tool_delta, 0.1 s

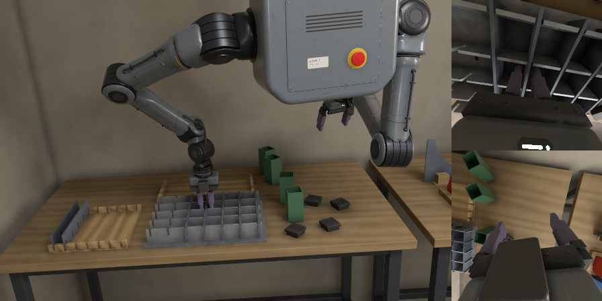R 355 490 1545, -12 90 42, 95 -2 32, 94. L -119 695 1350, -1 100 0, 100 1 -2, 24. Base. Camera 742, -3 34 94, 100 8 0

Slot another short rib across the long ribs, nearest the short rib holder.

L500499488 B500500500
